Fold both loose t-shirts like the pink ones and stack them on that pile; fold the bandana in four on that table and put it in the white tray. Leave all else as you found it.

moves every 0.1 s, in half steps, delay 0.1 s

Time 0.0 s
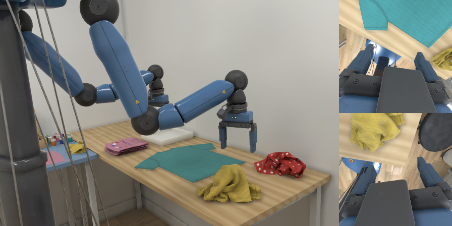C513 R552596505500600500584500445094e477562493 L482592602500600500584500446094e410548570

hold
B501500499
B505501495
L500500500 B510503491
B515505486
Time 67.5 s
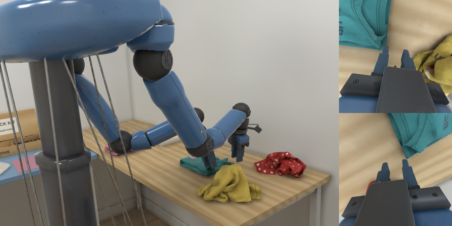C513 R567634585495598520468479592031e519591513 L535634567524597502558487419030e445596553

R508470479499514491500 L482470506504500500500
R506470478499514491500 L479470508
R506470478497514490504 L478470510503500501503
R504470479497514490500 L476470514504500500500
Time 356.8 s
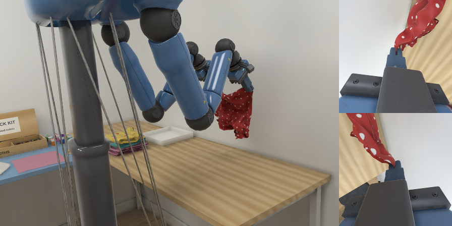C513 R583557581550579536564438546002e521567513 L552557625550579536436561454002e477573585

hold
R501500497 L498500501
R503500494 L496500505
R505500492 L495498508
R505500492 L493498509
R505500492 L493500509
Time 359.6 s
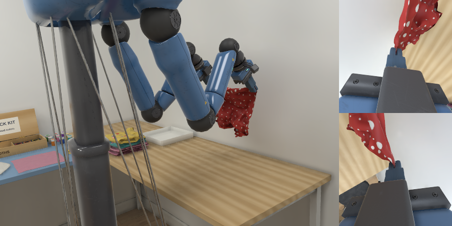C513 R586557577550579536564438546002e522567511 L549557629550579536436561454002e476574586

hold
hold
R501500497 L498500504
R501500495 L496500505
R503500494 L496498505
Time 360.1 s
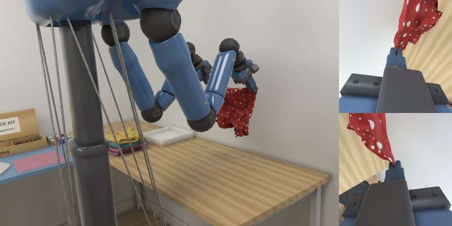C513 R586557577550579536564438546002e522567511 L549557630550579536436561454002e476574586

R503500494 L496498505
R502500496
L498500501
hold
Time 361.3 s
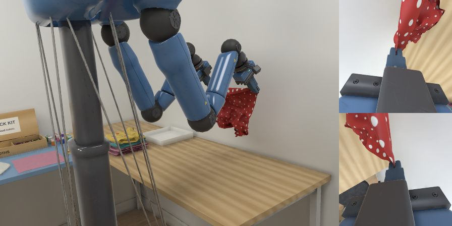C513 R588559577550579536564439546002e523567510 L549558632549580535436561453002e475573587

R537544527496500505500 L532544535498500504500
R529550522496500505500 L526548529498500504500
R520552514498500504500 L516552519498502504500
R506556503496500505500 L503556505497502506500
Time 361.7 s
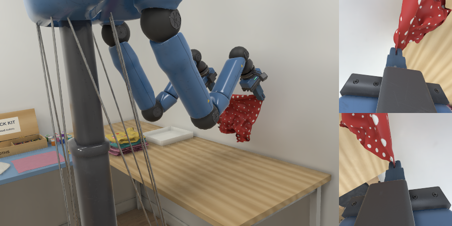C513 R596569582547582534567443548002e525565512 L555569639547582533434558452002e476573588

R495560496495500508500 L494558497493500509500
R489562493493500509500 L489564493493500509500
R488566491493500509500 L488566491493500509500
R488564491493500509500 L488564491493500509500
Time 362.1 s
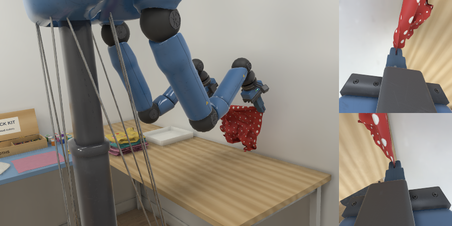C513 R595582581542586530570448550002e524567510 L554582638542586529430552450002e472575587

R487562489493500509500 L485562490493500509500
R480558486493500509500 L480558486495500508500
R474554483495500508500 L475552482497500506500
R468550477496500505500 L467550475497500506500
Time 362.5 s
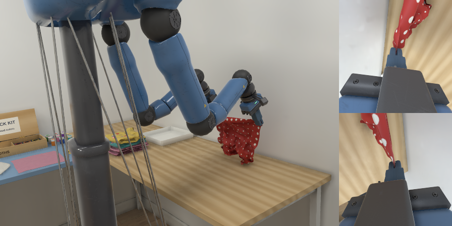C513 R591596579536590526573456552002e521569507 L551596636537589526427545448002e467576584

R463548473496500505500 L463550473495500508500
R459548471497500506500 L460548472494500506500
R459548471497500506500 L459548471496500505500
R460548472496500505500 L460546472497500506500
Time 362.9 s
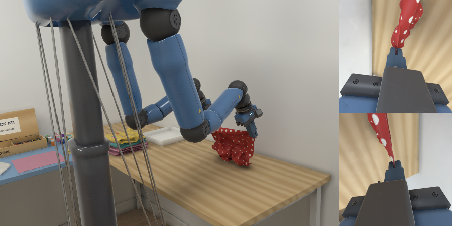C513 R583607573533592523575460553002e515573501 L542607630533592523426540446002e459578579

R460546472496500505500 L460546472495500508500
R460544472496500505500 L460546472495500508500
R463544473496500505500 L462544471495500508500
R462544471498500504500 L459544471493500509500
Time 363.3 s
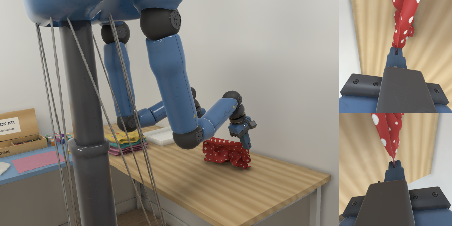C513 R574618567529593520576464554002e509576494 L534618623528594520424534445002e450579574

R459544471498500504500 L459544471493500509500
R457542470498500504500 L459540471495500508500
R457538470498500504500 L457538470495500508500
R456534468498500504500 L457534470495500508500
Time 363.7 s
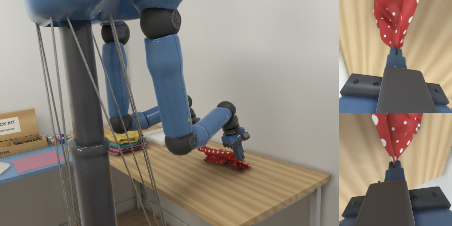C513 R565627560527595519577467555002e503578486 L525627617522596516422527444002e443579570

R456532468498500504500 L456532468493500509500
R455532466498500504500 L455530466493500509500
R453530467498500504500 L452530466493500509500
R452528466498498504500 L452528466493500509500
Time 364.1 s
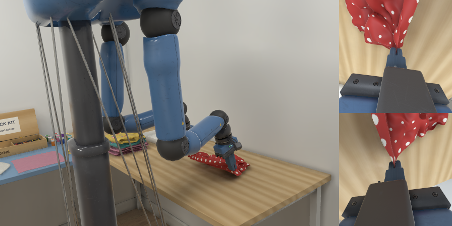C513 R555635553524596517578470555002e497579478 L515634610516598511420520443002e436578566

R451526464 L452526466493500509500
R451522464498500504500 L449522465493500509500
R451520464 L448520463493500509500
R449518465498500504500 L448516463493500509500
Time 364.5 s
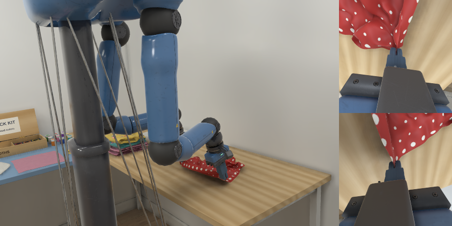C513 R544640545522596515578473556002e491579469 L504640602510599506419512442002e428577562

R449514465 L451514464493500509500
R448512463 L451512464495500508500
R450510462499500503500 L449510465495500508500
R455508466 L453508467495500508500
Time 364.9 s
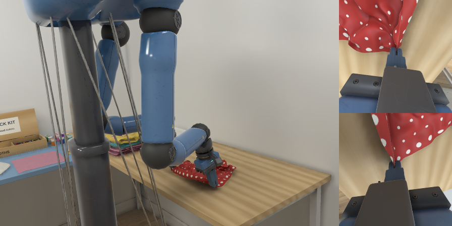C513 R533643537521597514579475556002e486577459 L492643594504600502419505442002e420574559

R460506472 L459506471496500505500
R469504479 L471504478498500504500
R479502484498500501500 L479502484
R490502492 L489500493498500501500
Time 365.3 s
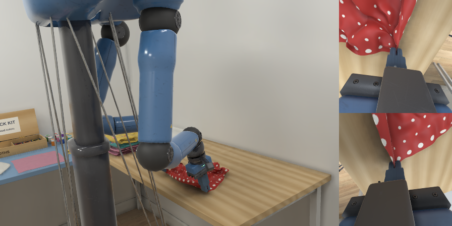C513 R525644532520597514579475556002e484575450 L485644588501600500419501442002e412571557

hold
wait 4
L500500500500500500518
hold
hold
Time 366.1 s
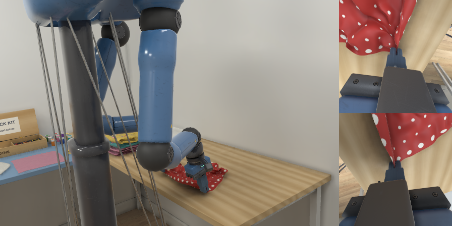C513 R524644531520597514579476556002e484575449 L483644587500600499419500442002e411570556

hold
hold
hold
L500498500500500500511
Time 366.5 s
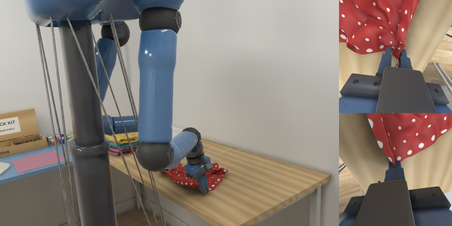C513 R524644531520597514579476556002e484575449 L483644587500600499419500442020e411570556

L500496500501500502500
L501486502501500502506
L502464508
L505450513500500500503
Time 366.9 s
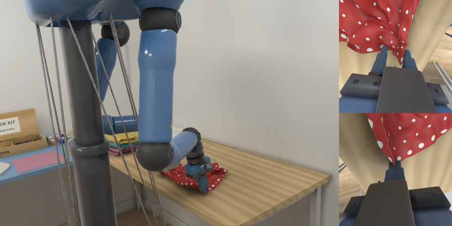C513 R524644531520597514579476556002e484575449 L484643587500600500419500441037e411571556

L511454519500496500500
L520466523499492498500
L529478529499488498500
L538484533497486499500
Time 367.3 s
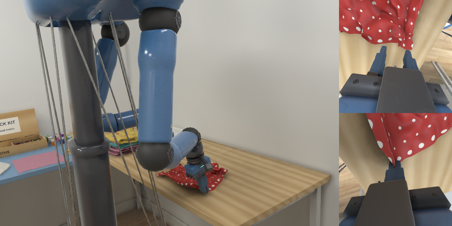C513 R524644531520597514579476556002e484575449 L486633591501600500421500439040e415572555

L546488538497486499500
L548492539499484498500
L548496534499484498500
L547500533499484498500
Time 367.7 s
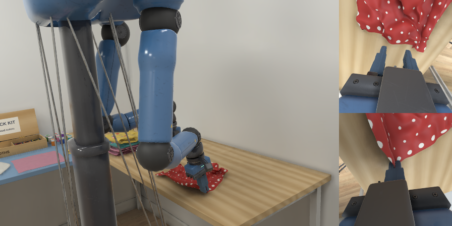C513 R524644531520597514579476556002e484575449 L496631599502600498428500430040e426576559

L545504529499484498500
L544508527499484498500
L540510525499486498500
L535508519499488498500
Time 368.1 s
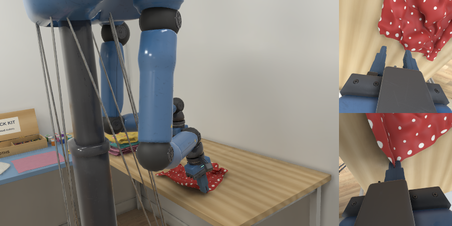C513 R524644531520597514579476556002e484575449 L506632606503600497437500422040e437578565

L526508513499490498500
L517506509500494500500
L508502505
hold
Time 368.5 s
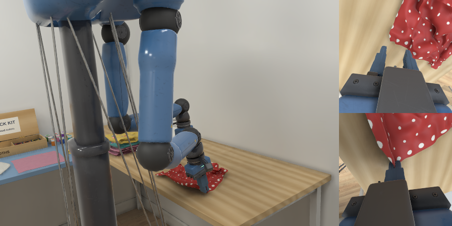C513 R524644531520597514579476556002e484575449 L512633610504600497443499418040e442579569

hold
L502504499502502499503
L506510499502504499506
L511518498500508500500
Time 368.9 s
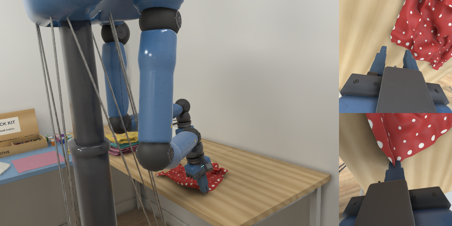C513 R524644531520597514579476556002e484575449 L512634610504600498443500418040e442579569

L512522497500512500510
L511524496501512502500
L508522498501512502500
L506522499
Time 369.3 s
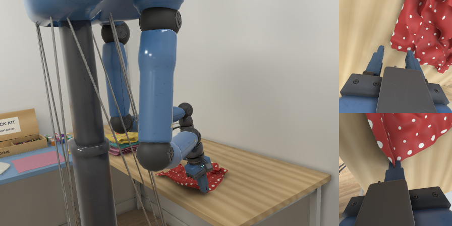C513 R524644531520597514579476556002e484575449 L515639609503600498436500423050e444579570

L505524497
L503524498
L502520499
L502516499
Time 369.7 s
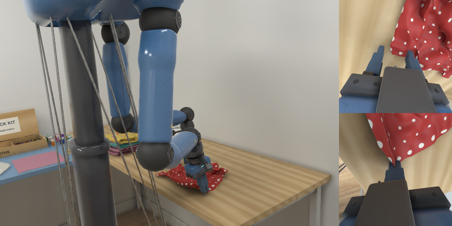C513 R524644531520597514579476556002e484575449 L516644609503600498434500425050e445579571

L502510499
L500504500
hold
hold
hold
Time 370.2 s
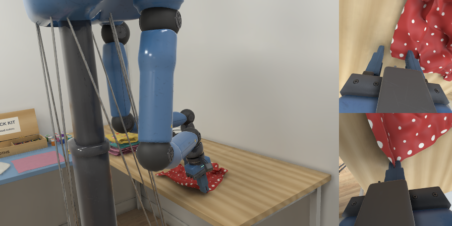C513 R524644531520597514579476556002e484575449 L516646609503600498434500425050e445579571

L500502500
hold
L500502500
hold
L499502498
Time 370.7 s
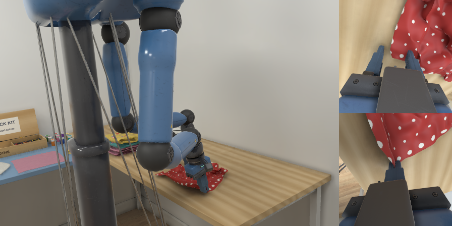C513 R524644531520597514579476556002e484575449 L516647609503600498434500425050e445579571

hold
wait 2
L500500500500502500493
hold
L501500502
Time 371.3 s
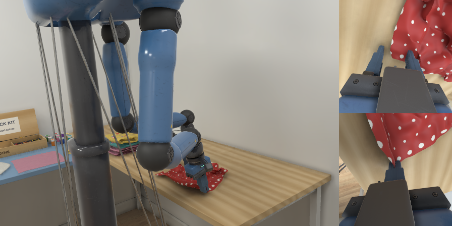C513 R524644531520597514579476556002e484575449 L516647608503600498434500425050e445579571

hold
hold
hold
L500500500500500500493
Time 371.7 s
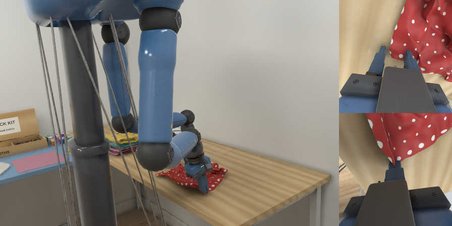C513 R524644531520597514579476556002e484575449 L516647609503600498434500425043e445579571

hold
hold
L500502500
L500504500500500500493
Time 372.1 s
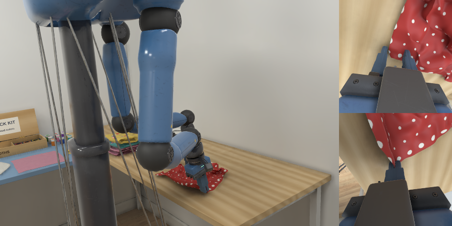C513 R524644531520597514579476556002e484575449 L516647609503600498434500425036e445579571

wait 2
L500502500
L500504500
L500504500
hold
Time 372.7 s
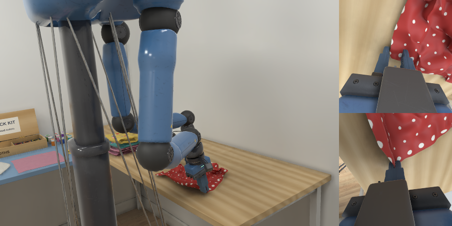C513 R524644531520597514579476556002e484575449 L516648609503600498434500425029e446579571

hold
L500506500500500500492
L502504499
hold
L501504502501500497490
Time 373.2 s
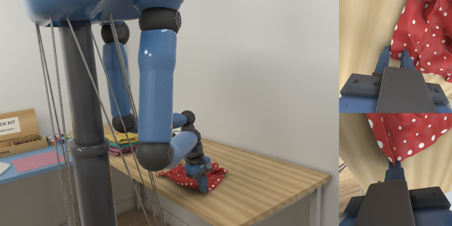C513 R524644531520597514579476556002e484575449 L516648609502600498434500425022e446579571

L501504502
L500504500500500500503
L500504500500500500494
hold
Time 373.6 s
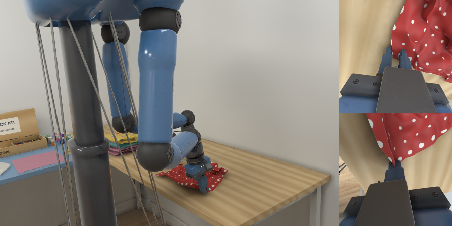C513 R524644531520597514579476556002e484575449 L516648609503600498434500425018e446579571

L500504500500500500490
L500504500500500500493
hold
hold
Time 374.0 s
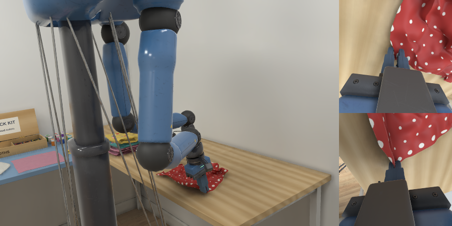C513 R524644531520597514579476556002e484575449 L517648609503600498434500425011e446579571

L501506502499498498495
L500506500499498498494
L500504500
hold
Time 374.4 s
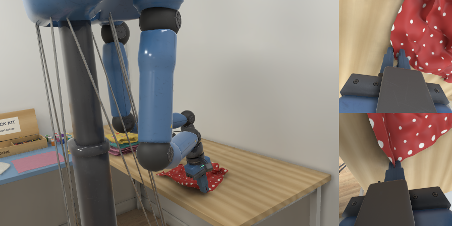C513 R524644531520597514579476556002e484575449 L517648609503600498434500425007e446579571

hold
hold
L501504502500500500495
hold
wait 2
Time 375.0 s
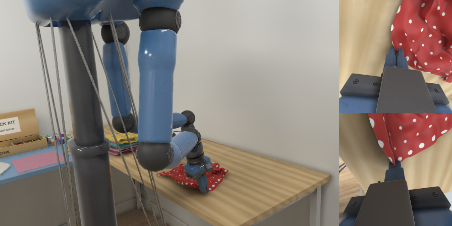C513 R524644531520597514579476556002e484575449 L517648609503600498434500425007e446579571

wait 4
L500506500
hold
hold
hold
L503498505501504502500
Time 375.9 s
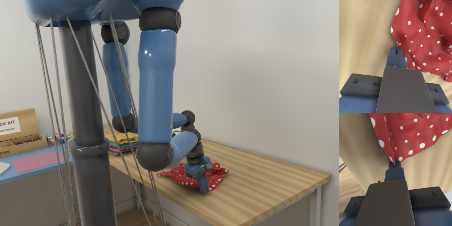C513 R524644531520597514579476556002e484575449 L517648609503600498434500425002e446579571

L508494509503510501500
L513488513504514502500
L515486517503516505500
L517490520502510503500
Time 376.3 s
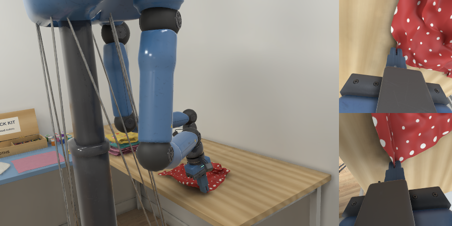C513 R524644531520597514579476556002e484575449 L519646611501600500428500430002e448579572

L518496522
L516498523
L518498522
L518500522
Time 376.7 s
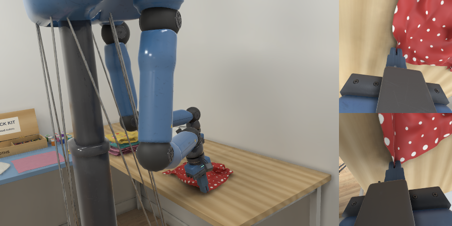C513 R524644531520597514579476556002e484575449 L522645616500600500427500432002e453579575

L517498525
L516498528
L516498528
L515500526
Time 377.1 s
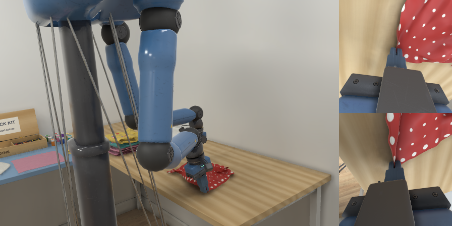C513 R524644531520597514579476556002e484575449 L526645622500600500427500432002e458578579

L513500522
L510500517
L507498512
L503500505
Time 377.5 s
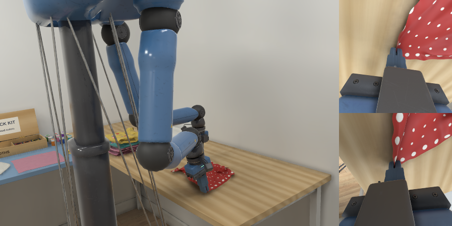C513 R524644531520597514579476556002e484575449 L529645626500600500427500432002e463577582

L501500502
hold
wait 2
R498500501500500500516
hold
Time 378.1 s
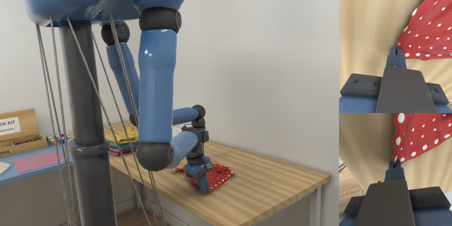C513 R524644531520597514579476556002e484575449 L529645627500600500427500432002e463577583

hold
hold
hold
hold
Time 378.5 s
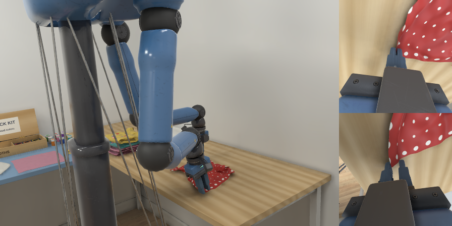C513 R524644531520597514579476556018e485575449 L529645627500600500427500432002e463577583

R500498500500500500508
R500488496
R498476492500500500508
R497460495
